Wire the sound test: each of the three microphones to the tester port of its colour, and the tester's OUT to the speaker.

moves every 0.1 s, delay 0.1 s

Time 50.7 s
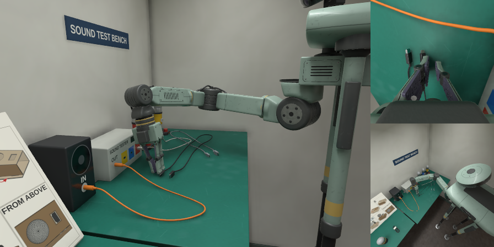C512 R475578445525597492407526527014e525529513

R508500497497499488500e496487493
R508500497497499489500e496488493
R509500497498499493500e499493497
R510500497499499499500e503496503
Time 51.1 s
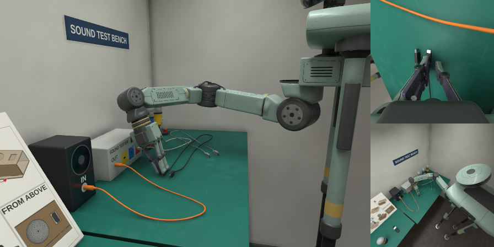C512 R479578444539591489412541524014e523524510

R509501498502499507500e508495509
R506502498504500514500e512492513
R505502499505500517500e515489515
R504502499505500518500e515486513
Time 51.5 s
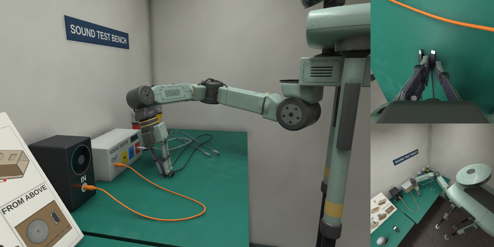C512 R482579443522597494406523525014e528521515

R504502499504500517500
R504502499504500515500
R502501500502500509500
hold
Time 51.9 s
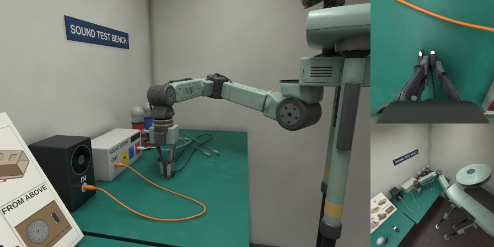C512 R483579443501600499403501526014e533517519

hold
hold
hold
R499501500500500500486
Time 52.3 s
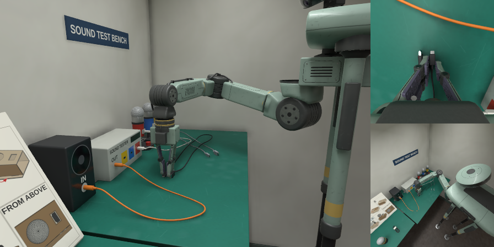C512 R483579443501600499403501526014e533517519

hold
R499500500
R499499501
R500491502
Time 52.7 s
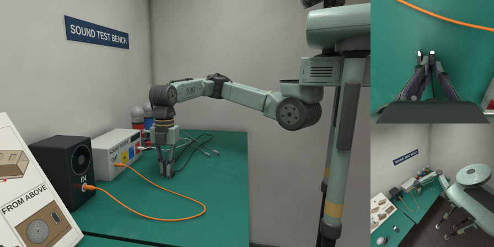C512 R483579443501600499403501526012e533517519

R501482505501501500500
R502475517501507500500e513485507
R502471532500514500500e524483515
R502472543500518501500e531485520
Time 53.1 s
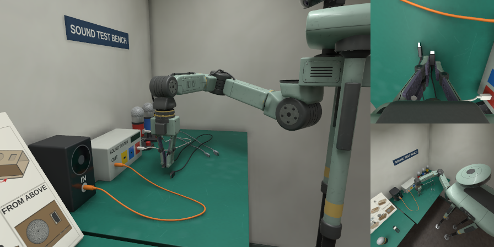C512 R483569451500600500407500536011e539511522

R502475550501521501500e534487520
R502481556501522500500e537490520
R503487559501521500500e537494519
R503492561501520501500e536497517
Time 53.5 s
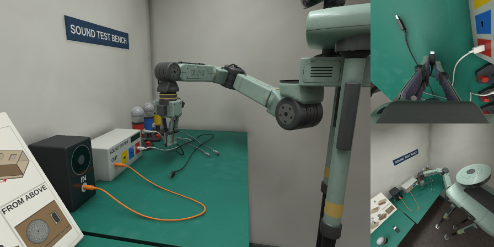C512 R484560475499600500423499564011e555507532

R502496562501520501500e535498515
R502498562501520501500e531500512
R502499562502521501500e527500509
R503499562502521501500e525500507
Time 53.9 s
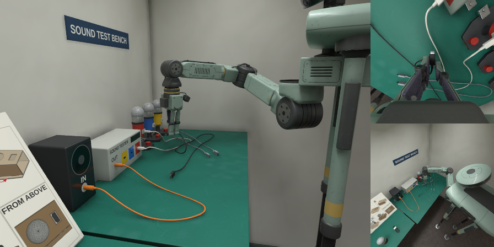C512 R485559503498600502447498585011e569507537

R503498562501521501500e521501506
R502499562501521501500e517500504
R502500562502521501500e513500503
R502499563502521501500e509501502
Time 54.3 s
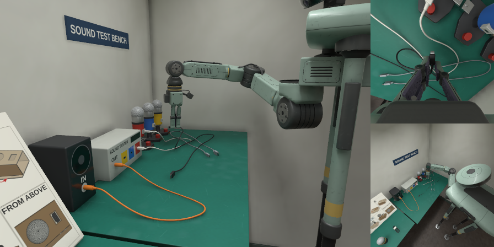C512 R486558530498600503477496597011e577508540

R503498563501521501500e505501501
R503498562501521501500e501500500
R501499560502520501500
R494502555502519501500
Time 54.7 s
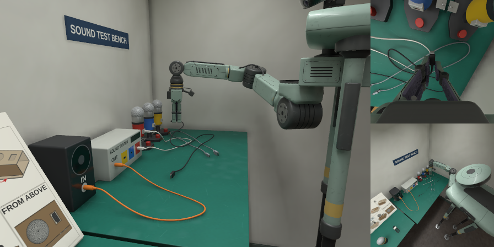C512 R487558558498600505509495600011e577509540

R486506546502515501500
R479509529502508501500
R477509513
R484506504
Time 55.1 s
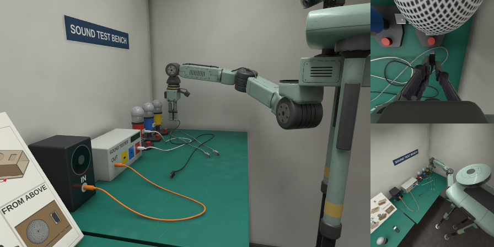C512 R480561572498600506524494597011e566513538

hold
hold
R500500499500500500500
R498500500e499497498
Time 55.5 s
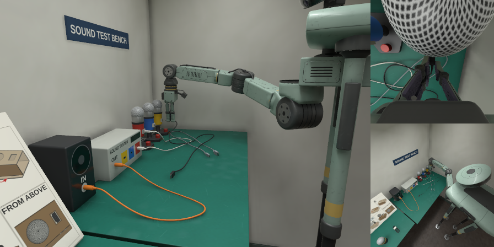C512 R479561572498600507523494597011e564513538

R494500500499499500500
R491499500499498501500
R491500501
R493500502
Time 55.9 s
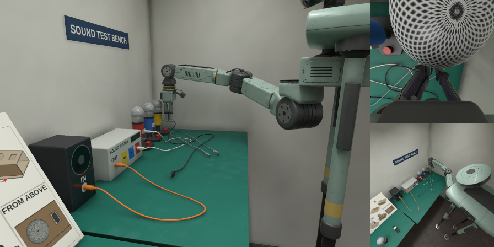C512 R476561573497600506522495597011e561513536

R494500501
R494500501
R491500502
R488500502
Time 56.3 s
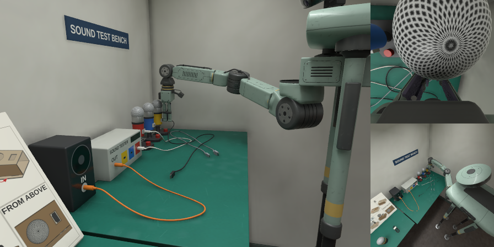C512 R474561573498600505522495598011e557514535

R489500502
hold
R496500501
R500500500
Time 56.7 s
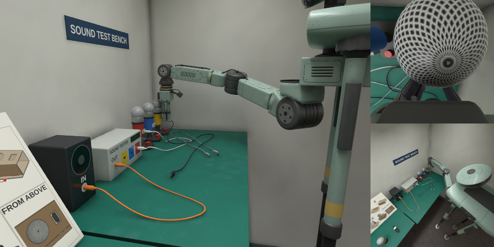C512 R474561573499600505521495598011e556514534

R501500499
hold
hold
R500499499500499500513
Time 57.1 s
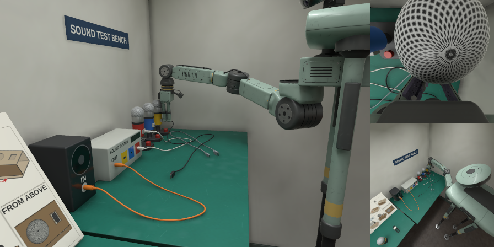C512 R474561573497600506522495597011e558514535

hold
R500498499
R501498500
R503495500
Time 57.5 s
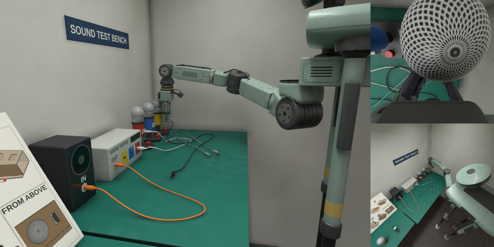C512 R474561573497600506521495598024e559513535

R506490499500499500500
R513484496499492499500e513487501
R520480493499485499500e521486504
R524481488499478498500e525490506
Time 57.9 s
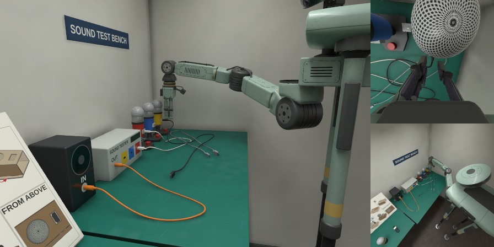C512 R479554571497600505510495599025e564509537

R525487482498472497500e526493506
R523495470498471497500
R522502459498471497500
R520506455498471496500
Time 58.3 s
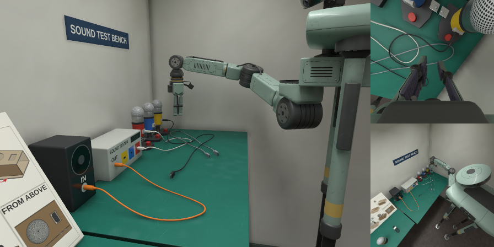C512 R490551559499600503467497594025e577507540

R518509454498470496500e519502504
R517511454498470496500e516502503
R517510455497471497500e512505503
R517510455497470497500e509507503
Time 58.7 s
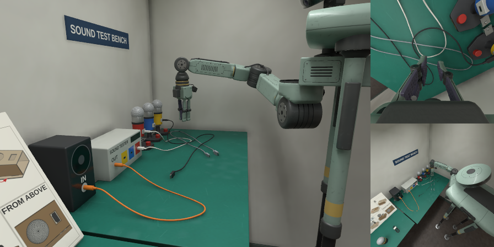C512 R498555539503600502429501571025e585509541

R516510454498470496500e506508503
R516510454498470496500e502507502
R516511455497471496500e500507502
R517512454497470496500e498508502
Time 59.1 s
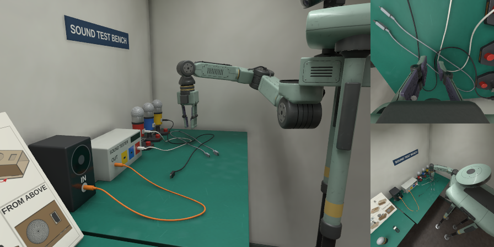C512 R506560519508600502405507532025e587511542

R516513455498470497500e497498499
R515515456498471497500e494492497
R516517458498471496500e491498499
R515519459497470496500e487507501
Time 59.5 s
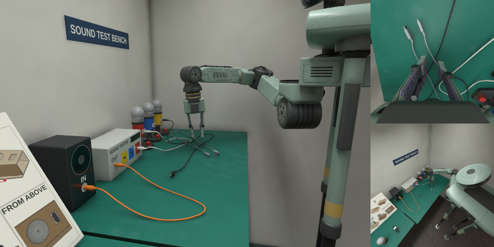C512 R513566500511599505402512487024e585510542

R514519462497472497500
R508512478498484498500
R502504493
R500500500500500500500
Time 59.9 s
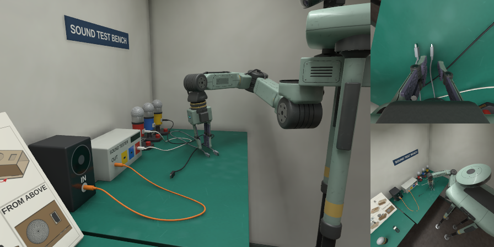C512 R517572490513599506409514461024e580513542

hold
R498501499500500500490
R490509491
R485516484
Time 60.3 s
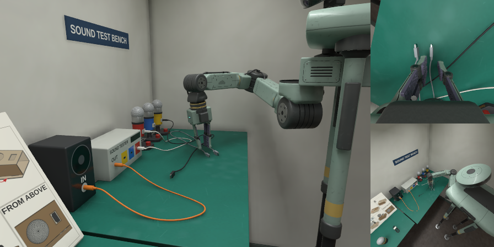C512 R515573488513599506409514461019e577514542

R490517489
R500513498
R506507502501500496500
R508501503504499491500e488491495
